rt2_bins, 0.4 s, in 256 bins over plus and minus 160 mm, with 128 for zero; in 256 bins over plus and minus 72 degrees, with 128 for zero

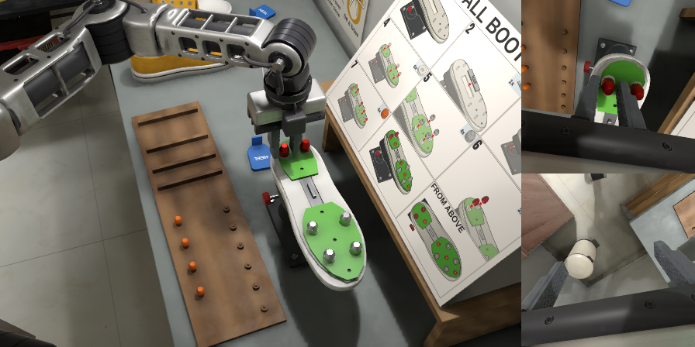R 321 -98 355, 0 0 -100, 0 100 0, 110. L 464 418 180, 0 0 -100, 92 38 0, 23. Base. Camera 474 -176 873, -5 61 -79, 100 9 0

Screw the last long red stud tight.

0 128 128 128 128 128 128 0 128 128 128 128 128 186 234 128 128 128
